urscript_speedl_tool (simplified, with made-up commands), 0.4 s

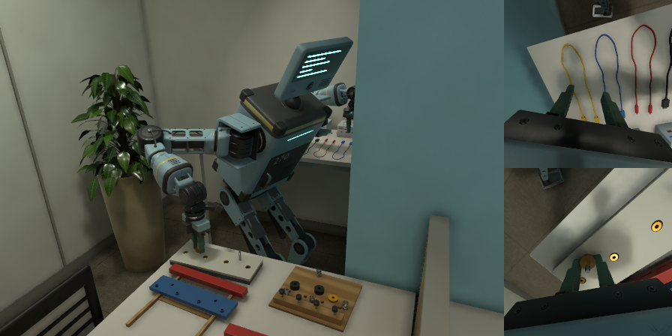R -222 760 1133, 0 100 0, 61 0 -79, 27. L 503 616 1928, 0 100 1, -61 -1 79, 50. Base. Camera 1547, -2 38 92, 100 5 0

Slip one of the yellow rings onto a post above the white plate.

right: speedl(in_tool([-0.008, -0.002, 0.000, 0.00, 0.00, 0.00]), a=5)
right: rq_move(221)
left: speedl(in_tool([0.000, 0.000, 0.000, 0.00, 0.00, 0.00]), a=5)
left: rq_move(138)
set_base([0.000, 0.000, 0.000])
